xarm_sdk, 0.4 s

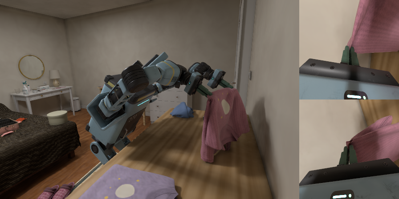R 608 -134 1154, 81 -33 -49, -45 18 -87, 5. L 702 69 1157, 81 -33 -49, -45 19 -87, 3. Base. Camera 691 -963 1333, -42 87 -24, 90 43 -4
right.set_servo_cartesian([608.2, -133.9, 1153.9, -119.4, -0.1, -112.3])
right.set_gripper_position(35)
left.set_servo_cartesian([701.9, 68.8, 1156.7, -119.0, 0.5, -112.2])
left.set_gripper_position(26)
base.move(0.0, 0.0, 0.0)

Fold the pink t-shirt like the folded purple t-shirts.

right.set_servo_cartesian([648.2, -127.3, 1161.5, -118.7, 0.2, -101.2])
right.set_gripper_position(0)
left.set_servo_cartesian([699.9, 89.8, 1165.6, -118.5, 0.3, -100.6])
left.set_gripper_position(5)
